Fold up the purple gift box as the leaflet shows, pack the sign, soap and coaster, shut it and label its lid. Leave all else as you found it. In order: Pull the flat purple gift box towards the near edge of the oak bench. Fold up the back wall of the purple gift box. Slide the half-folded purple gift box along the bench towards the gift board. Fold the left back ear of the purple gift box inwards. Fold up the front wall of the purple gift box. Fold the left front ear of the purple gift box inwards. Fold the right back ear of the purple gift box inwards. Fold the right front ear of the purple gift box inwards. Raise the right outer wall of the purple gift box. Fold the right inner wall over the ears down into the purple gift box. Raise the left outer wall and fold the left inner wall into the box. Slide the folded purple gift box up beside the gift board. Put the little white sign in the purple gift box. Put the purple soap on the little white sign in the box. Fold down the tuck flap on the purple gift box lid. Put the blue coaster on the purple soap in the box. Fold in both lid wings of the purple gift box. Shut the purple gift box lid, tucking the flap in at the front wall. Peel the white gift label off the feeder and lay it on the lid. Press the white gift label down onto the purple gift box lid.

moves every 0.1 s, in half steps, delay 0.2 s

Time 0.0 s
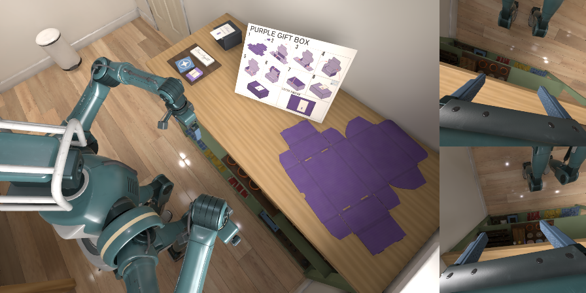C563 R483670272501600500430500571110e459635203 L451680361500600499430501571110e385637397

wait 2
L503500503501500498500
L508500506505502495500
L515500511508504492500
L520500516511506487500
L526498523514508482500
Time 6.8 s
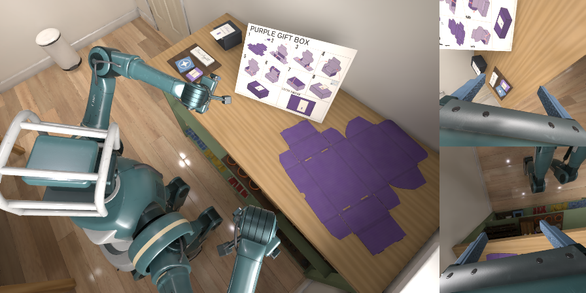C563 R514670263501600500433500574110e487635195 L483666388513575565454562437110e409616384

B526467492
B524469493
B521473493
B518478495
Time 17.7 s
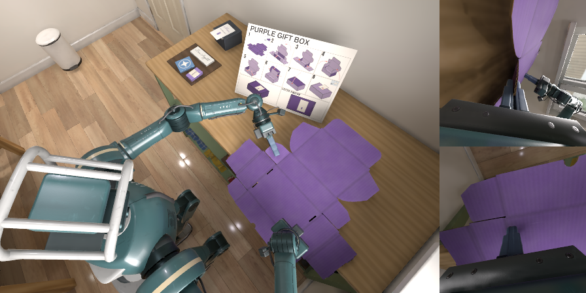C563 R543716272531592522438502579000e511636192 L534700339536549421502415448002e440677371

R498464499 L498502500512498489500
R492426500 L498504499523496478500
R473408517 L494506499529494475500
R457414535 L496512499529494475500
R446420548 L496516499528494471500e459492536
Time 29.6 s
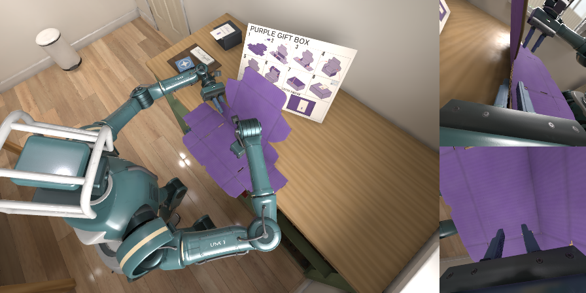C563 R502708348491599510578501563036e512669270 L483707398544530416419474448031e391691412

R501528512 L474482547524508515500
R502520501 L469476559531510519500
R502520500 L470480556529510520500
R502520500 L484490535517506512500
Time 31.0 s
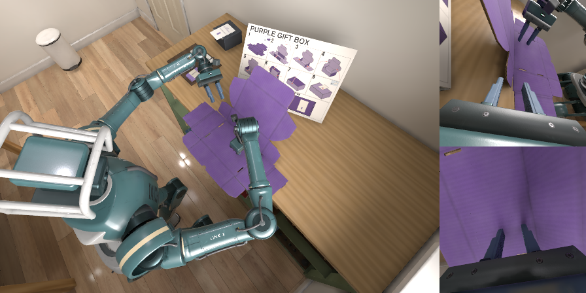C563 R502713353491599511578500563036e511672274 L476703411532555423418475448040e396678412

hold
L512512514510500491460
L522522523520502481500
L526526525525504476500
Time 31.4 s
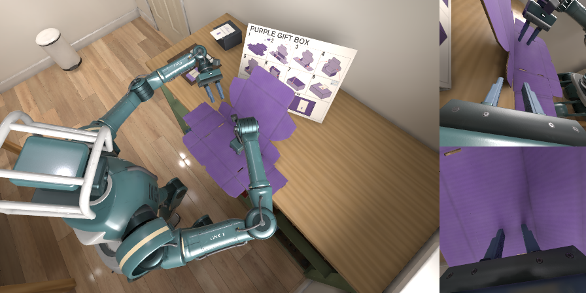C563 R502713353491599511578500563036e511672274 L477703412534556424418478447040e396678412

L530524515523502478500
L539518484515500486500
L542512453506498492500
L513498443499492494500
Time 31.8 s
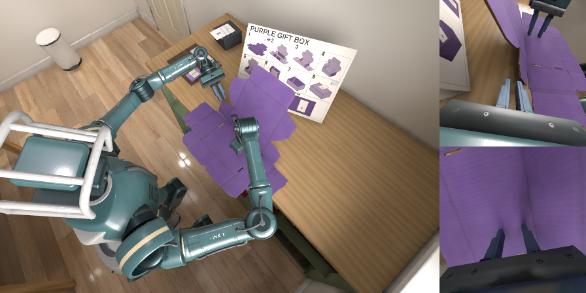C563 R502713353491599511578500563036e511672274 L483708413541561433415499447004e396679412

L475484455492484494500
L459478458490476494500
L467484450491472496500
L485486444491470496500e421502515
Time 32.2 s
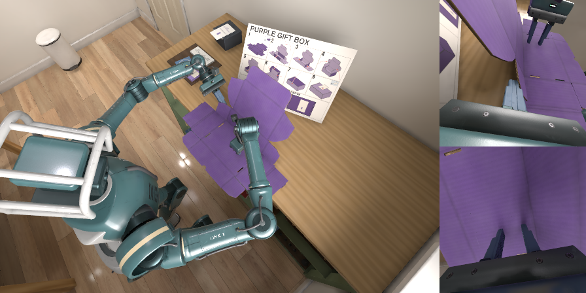C563 R502713353491599511578500563036e511672274 L481705403551557436422501438000e382683416

L500486438493470496500
L516490439495476495500
L533496441495482495500
L548508453495486495500
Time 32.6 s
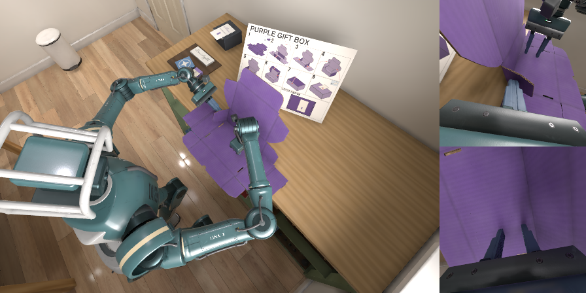C563 R502713353491599511578500563036e511672274 L481702389567552447438500422000e370683418

L548516468497492497500
L502506500500500502500
L454490523503502505500
L438486523502490508500
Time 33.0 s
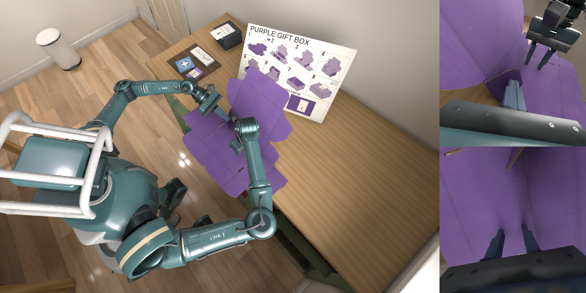C563 R502713353491599511578500563036e511672274 L485703385569551449441500419000e374684418

L448496506500474510500
L457500494503464512500
L462500488503464512500
L469502481501464514500
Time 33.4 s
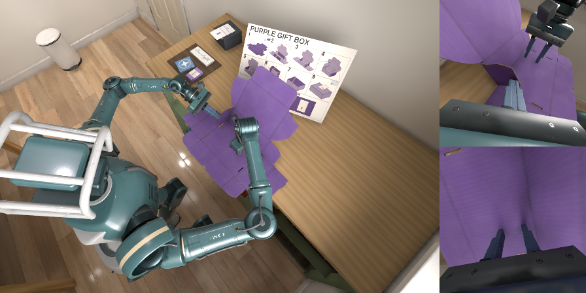C563 R502713353491599511578500563036e511672274 L475701386573556462455498411000e361678420

L477506473501462514500
L487504464501462514500
L493504461501462512500
L496504458501462512500
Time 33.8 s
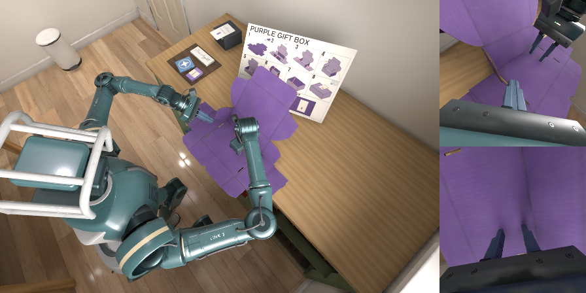C563 R502713353491599511578500563036e511672274 L469702380575564483480497402000e360674420

L498506457501462512500e571486497
L498504455501462512500
L497504453503462512500
L494506448501464512500
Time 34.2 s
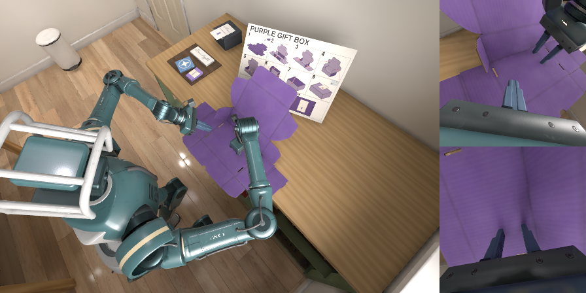C563 R502713353491599511578500563036e511672274 L468702371571570504508498400000e374671419

L492508440501466512500
L489512420498470511500
L485516403498474509500
L481518396498476507500e621474422
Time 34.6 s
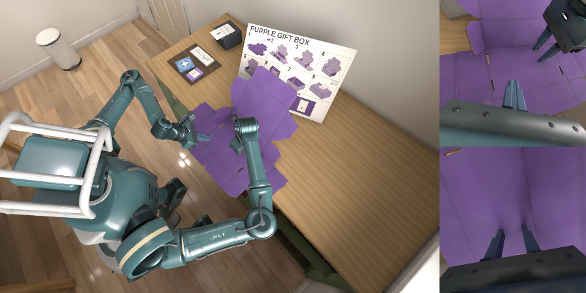C563 R502713353491599511578500563036e511672274 L466704357563575521532500405000e397669412

L481520396498478507500e610444410
R502520500500500500500 L476532401498484507500e591432406
L471546412e570440407
L486562444499496502500e547470431
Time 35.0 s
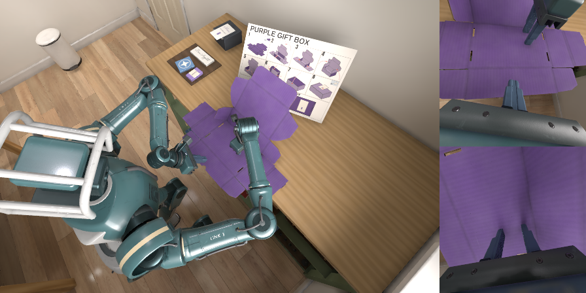C563 R502713353491599511578500563036e511672274 L462708335556578529546500411000e421660393

L511568477e526504463
L534566504e509524494
L542554521
L529532518
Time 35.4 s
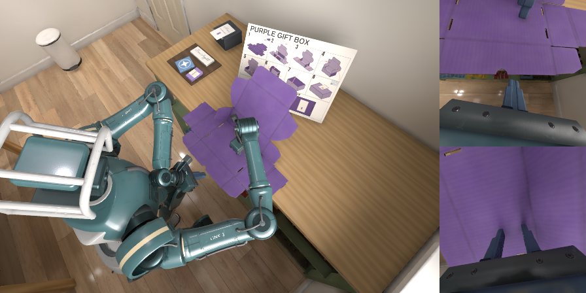C563 R502713353491599511578500563036e511672274 L464723328554579530547501412000e428658384

L512512507
hold
hold
hold
hold
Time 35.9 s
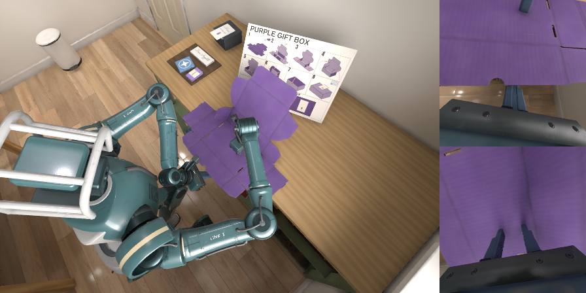C563 R502713353491599511578500563036e511672274 L466726330554579529547500412000e427660385

L500470500500500498500
L500438502501500498500
L508426506503502495500
L515430513504504493500
L527434520504512493500
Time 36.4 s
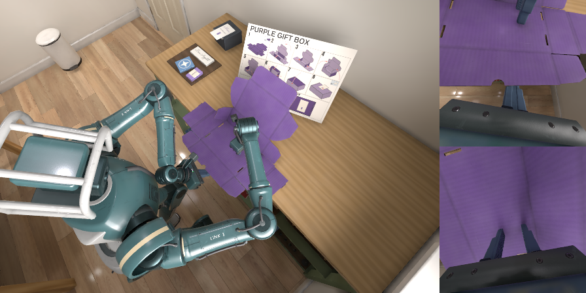C563 R502713353491599511578500563036e511672274 L467714330557577530546500411000e425655386

L534440529502520493500
L537454534501526496500
L538468538501532498500e443486555
L543482541500534498500
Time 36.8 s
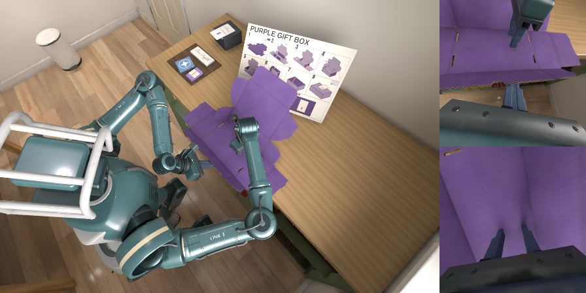C563 R502713353491599511578500563036e511672274 L472704335562575523535500406000e418650394

L544494545500534498500
L546510547502534500500
L544520545502534500500
L528518530500520500500
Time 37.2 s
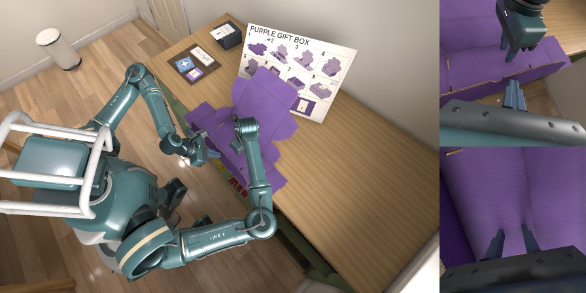C563 R502713353491599511578500563036e511672274 L482703345567574504506500400000e406652405

L512510516500506500500
hold
hold
L475492490500512498500
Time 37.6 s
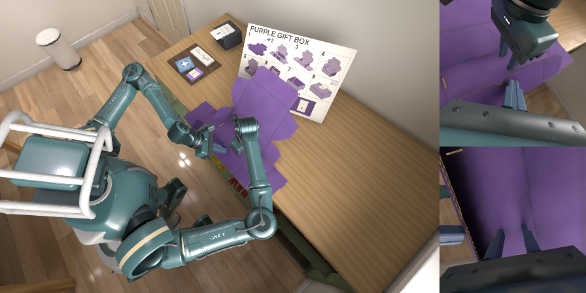C563 R502713353491599511578500563036e511672274 L484704347567574500500500400000e403654408

L443480479499526494500e450488524
L421494486499534494500
L416516502499536494500
L415530522499536494500
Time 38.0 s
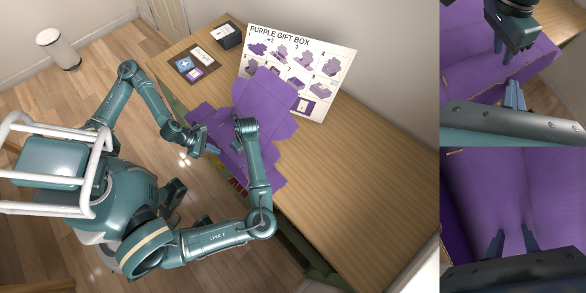C563 R502713353491599511578500563036e511672274 L472701344569571487481500402000e393653412

L419534538497536495500
L423530549497532495500e351524523
L427522557496528493500e354516502
L435508565496520493500
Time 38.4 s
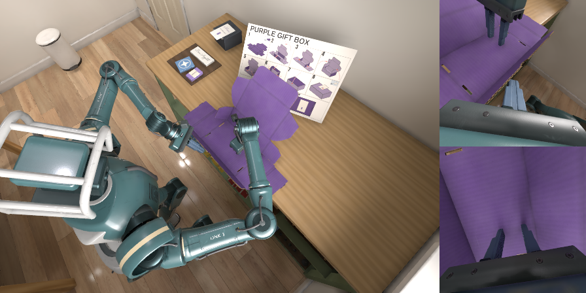C563 R502713353491599511578500563036e511672274 L454707353567567469458500409000e366660420

L448498574496514493500
L465492578496514491500
L485492576493516489500
L517490562491520488500
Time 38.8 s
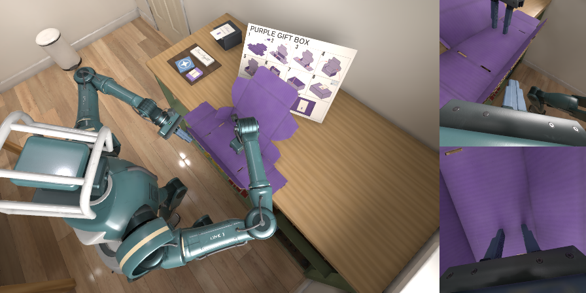C563 R502713353491599511578500563036e511672274 L445707366568562460449500414000e338665416

L546488545491526488500
L565486521493530487500
L570486500493530489500
L566490476495528495500
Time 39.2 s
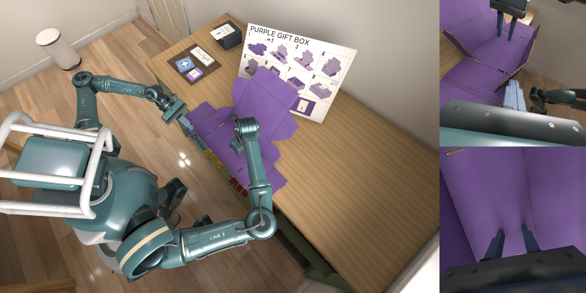C563 R502713353491599511578500563036e511672274 L452704376564553445435500424000e343668417

L558496459498528499500e593502511
L542508445500524498500e575500505
L526514446500516500500
L499506496500498500500
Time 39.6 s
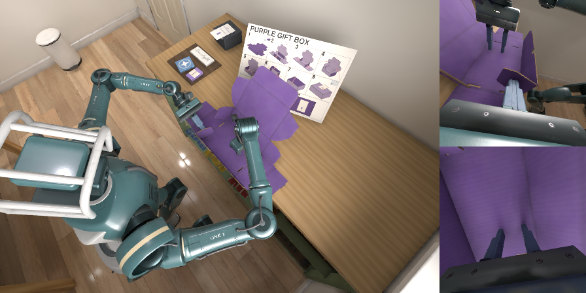C563 R502713353491599511578500563036e511672274 L464704367552550430420500440000e361669420

L481490556502482501500
L481482583510480506500
L500480576515488513500
L533480552523498519500
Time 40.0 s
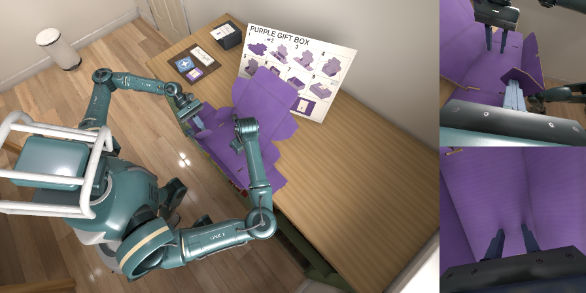C563 R502713353491599511578500563036e511672274 L462702375556553436425500434000e356667420

R503514495500498502464 L561482522526504525500
R511490485509500510500 L574486484529506526500e616432485
R525464474520500516500 L575494453529506526540e621432471
R539456456527500520500 L573504435523506519540
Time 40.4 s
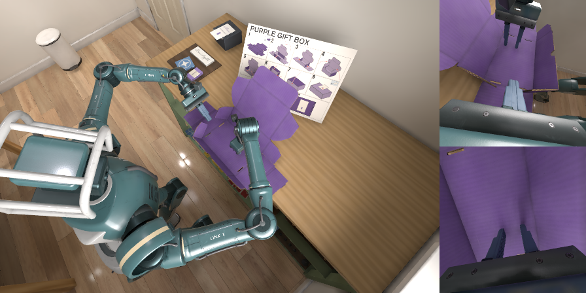C563 R503713352488598513578501563022e512673272 L472698381546571447424500435000e372657419

R550468441528500522500 L573514427515504513540
R558482435526502523500 L572530431508502506540
R560486434526502523500 L568540439504500501540
R558486435526500523500 L547554456502500500540
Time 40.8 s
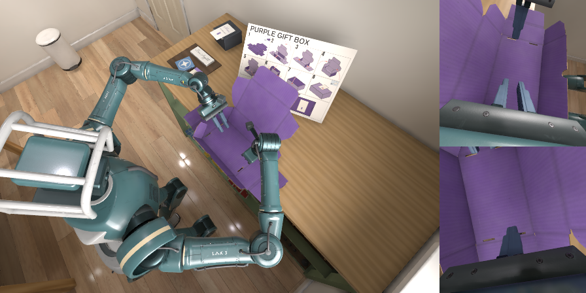C563 R515705339473590535578500562000e514676252 L489702364535582455422500438033e395651410

R559488438526500523500e490506432 L526560473500500498533
R566494457524502521500e493506463 L510552489
R570504485523502519500 L503536497
R573516520521500518500 L500522500
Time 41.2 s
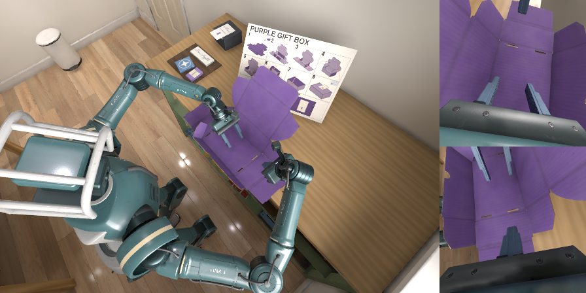C563 R526703328461578549579500562000e512678239 L494712359536582455422500437064e404656407

R570524545516500515500 L498520500
R566528554513500511500 L500522500
R562524551513500509500
R547520540508502506500
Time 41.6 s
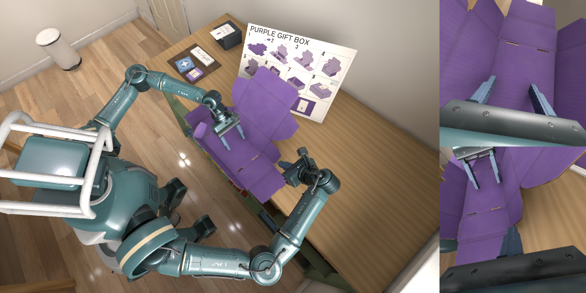C563 R541707335453566559579500562000e513681252 L495713359537581455422500437070e404657407

R522512523503502503500
hold
hold
R502502501
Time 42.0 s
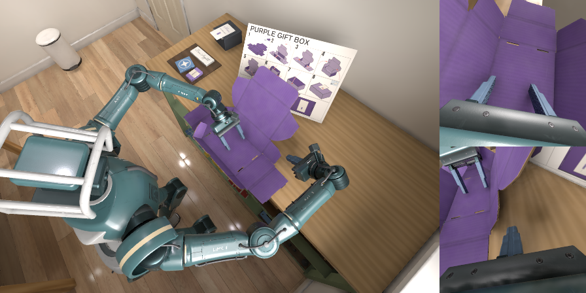C563 R547709340452561562579500561000e513681263 L495713359537581455422500437070e404657407

hold
R489502515
R463506542500498500500
R445502544502500501500
R443488512505504503500
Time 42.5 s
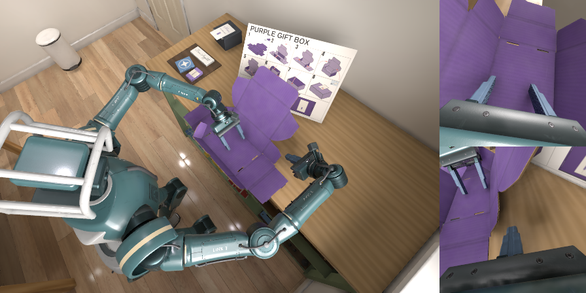C563 R542710345451562562579500562000e512682263 L495713359537581455422500437070e404657407

R451474475508510506500
R449468467510516506500
R443468479510518506500
R437472496510518506500
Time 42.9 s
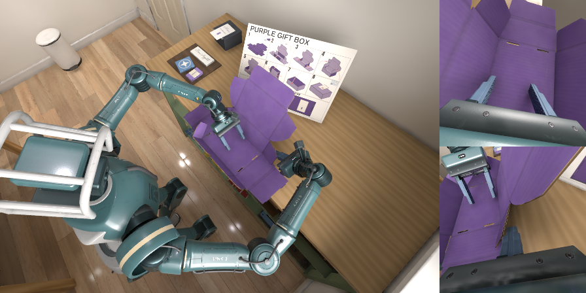C563 R531704341456557569584500554000e512686247 L495713359537581455422500437070e404657407

R436480517508514506500
R443488536507512504500
R454502550505510503500
R469516559503508503500
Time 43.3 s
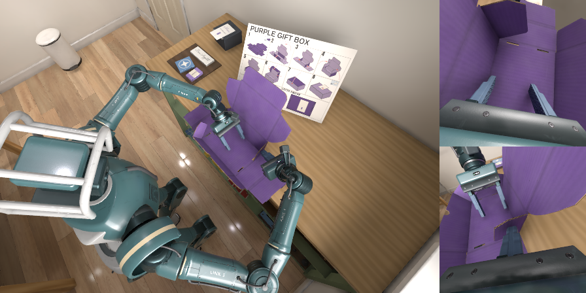C563 R518700346462552577590500544000e510687237 L495713359537581455422500437070e404657407

R486516536
R507498480500496500500
R516488428498494499500
R506500404495498497500
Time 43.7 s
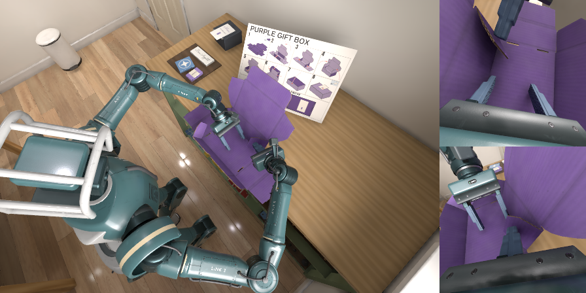C563 R516701348462551577590500544000e510688239 L495713359537581455422500437070e404657407

R491512401493504498500e473470404
R484512399493508498500
R484508399493508498500
R482506397494506499500
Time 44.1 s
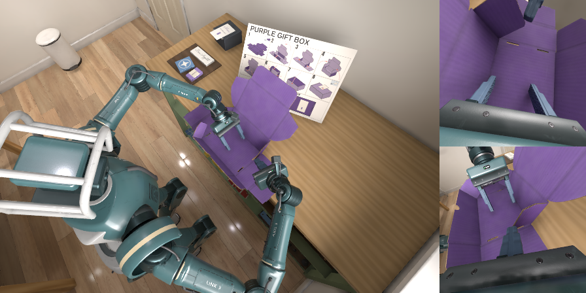C563 R514702329466555576591500541000e505683220 L495713359537581455422500437070e404657407

R478506400494506499500
R468508403493506498500
R452508421493506498500
R432506457494506499500
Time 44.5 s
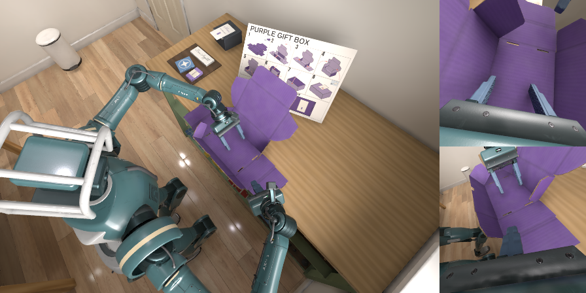C563 R508703306472559575593499536000e492671200 L495713359537581455422500437070e404657407

R426504499
R444504540500498502500
R476502563507490502500
R515496564512480505500
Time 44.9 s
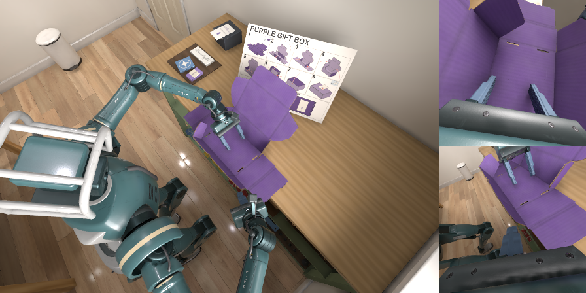C563 R495704306473561575594500534000e486666195 L495713359537581455422500437070e404657407

R535490560514474507500
R530488565514470507500
R509490570510470506500
R486494569505470503500
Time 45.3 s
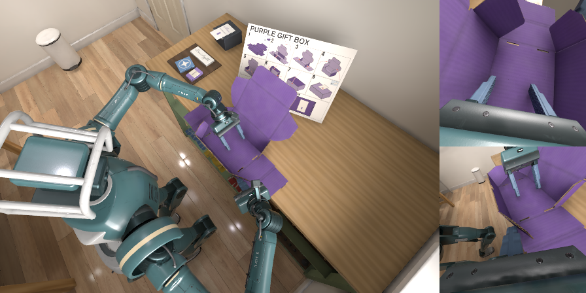C563 R499702319457552574587500550000e498679208 L495713359537581455422500437070e404657407

R465502562502474501500e535532576
R450510549500478500500e524518558
R452514532500484500500
R473510515
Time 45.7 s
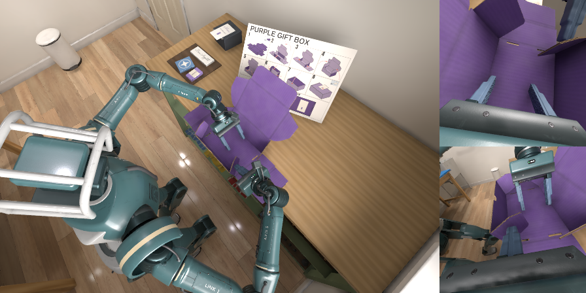C563 R493702331443550565575500566000e506687225 L495713359537581455422500437070e404657407

hold
hold
hold
hold
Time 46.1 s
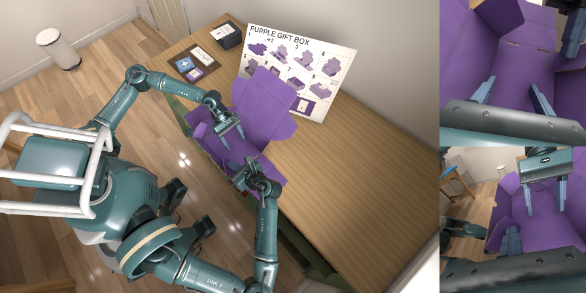C563 R489703333441550563573500568000e507688227 L495713359537581455422500437070e404657407

hold
R504504501
hold
hold
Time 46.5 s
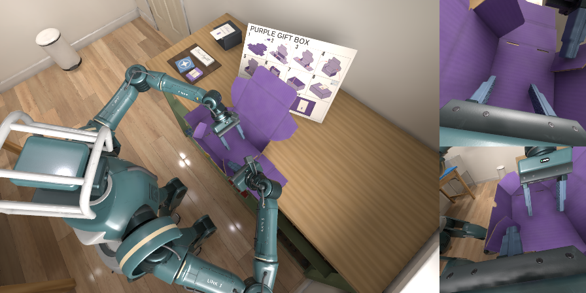C563 R489703333441550563573500568000e507688227 L495713359537581455422500437070e404657407

hold
R536496489500510500500
R568490475500520500500
R574494464505528503500
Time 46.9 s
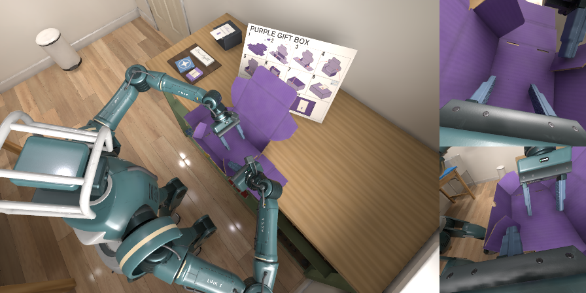C563 R492703333442550565575500567000e506687226 L495713359537581454422500437070e404657407

R561504461512530505500
R546510458516532506500
R532512455515532505500
R509514451515532505500
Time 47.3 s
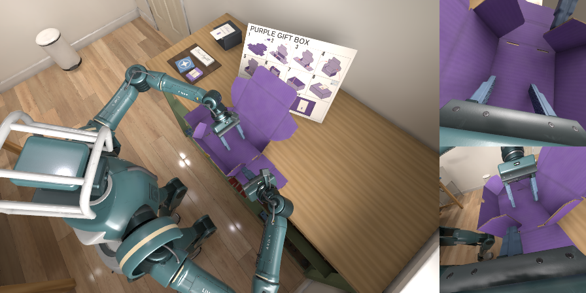C563 R505703323459542581589498546000e500683212 L495713359537581455422500437070e404657407

R485514446516532506500
R472514443516532506500
R472518445514532507500
R479528454514532505500
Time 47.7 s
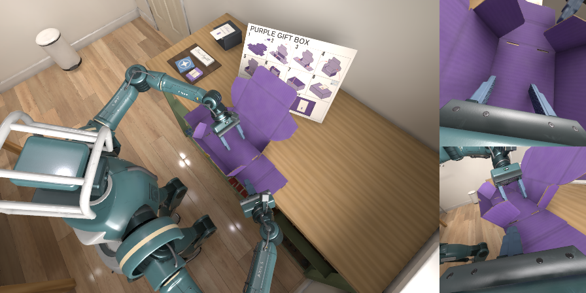C563 R502706311478531592597497524000e488668197 L495713359537581455422500437070e404657407

R488538468514532505500
R505552495513528503500
R522560522509522504500
R533544543505512503500
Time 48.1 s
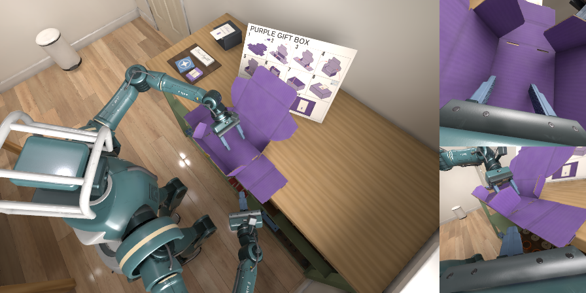C563 R500713306497523597600499504000e482663192 L495713359537581455422500437070e404657407

R537516553500504500500
R528484541496498499500
R515460521492496500500
R509450512490496500500
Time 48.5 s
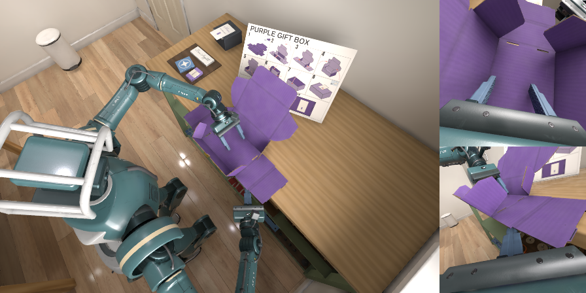C563 R507716315500523597600500500000e489672197 L495713359537581455422500437070e404657407

R508460515488498501500
R509472519488498501500
R509478522488498501500
R512478524488498501500 L498522499
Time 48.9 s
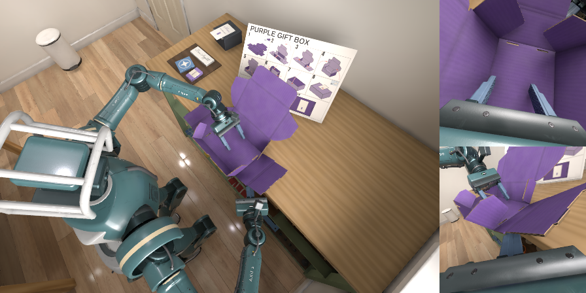C563 R508709318498530595600500502000e489670197 L495713360537581455422500437070e404657407

R511478528487498499500
R510476541485498499500
R510472551482498500500
R505474565482500500500e548536565
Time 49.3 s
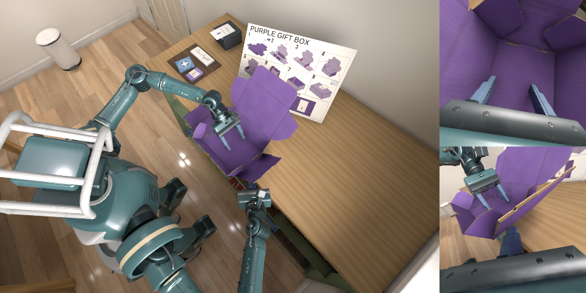C563 R510703325496540591600500505000e493674202 L495713360537581455422500437070e404657407

R496478571481500498500
R505484538490500500500
R525490486502500501500
R544498452509504502500
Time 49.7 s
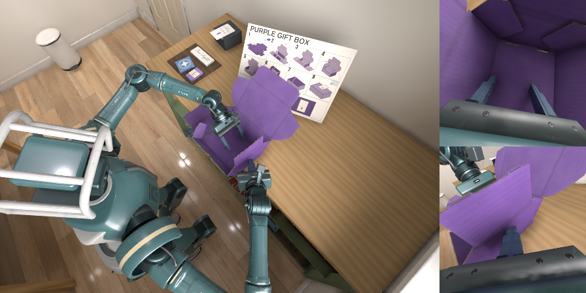C563 R510698335495549587600500505000e502679214 L495713360537581455422500437070e404657407

R555504448506508501500 L498520499502502501540
R562506456502512500500 L497494497495502495500
R565510462500514500500 L494460493485502487500
R547506474500512500500 L489428498476500479500
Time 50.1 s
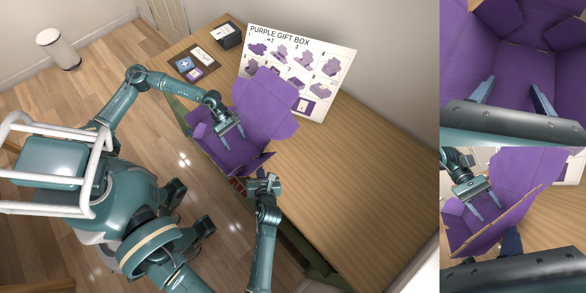C563 R521698325500546589600500500000e497676206 L495713359537580453422500437083e403657408

R521504487 L480418511472498478500e436512534
L467430524472500478500e430518533
R498502500 L457438535472500478500
L454450538472500478500
